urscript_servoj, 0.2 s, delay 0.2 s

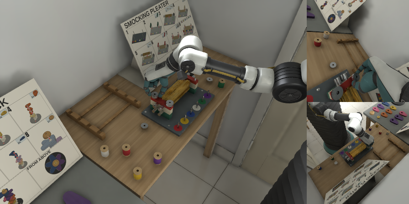R joints 29 12 72 14 -64 -5, 596 -323 95, 0 0 -100, 100 1 0, 12, tips 15 28 125, 15 66 126, 7 45 69, -10 42 62, -22 40 56. Torso joints 408. Base. Camera 536 402 789, 6 -70 -71, -99 -12 3
servoj([0.5000, 0.2097, 1.2590, 0.2381, -1.1124, -0.0787])
rq_move(222)
set_thumb([0.015, 0.028, 0.125])
set_index([0.015, 0.066, 0.126])
set_middle([0.007, 0.045, 0.069])
set_ring([-0.010, 0.042, 0.062])
set_little([-0.022, 0.040, 0.056])
set_torso([0.408])
set_base([0.000, 0.000, 0.0000])

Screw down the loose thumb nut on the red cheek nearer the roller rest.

servoj([0.5009, 0.2090, 1.2576, 0.2373, -1.1133, -0.0780])
rq_move(221)
set_thumb([0.002, 0.030, 0.124])
set_index([0.028, 0.066, 0.126])
